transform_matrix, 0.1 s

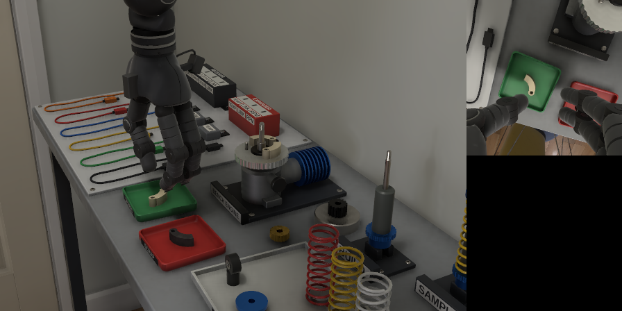R 420 262 78, 0 -1 -100, 56 -83 1, 43, tips 0 -34 176, 15 32 178, -15 32 178. Camera 421 -615 529, 11 89 -45, 99 -12 -1
matrix: 0.827 0.563 0.001 0.420 0.563 -0.827 -0.007 0.262 -0.003 0.007 -1.000 0.078; gripper: 0.043; thumb: 0.000 -0.034 0.176; index: 0.015 0.032 0.178; middle: -0.015 0.032 0.178

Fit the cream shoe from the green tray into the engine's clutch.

matrix: 0.693 0.721 0.002 0.416 0.721 -0.693 0.003 0.281 0.004 -0.001 -1.000 0.076; gripper: 0.044; middle: -0.015 0.033 0.178
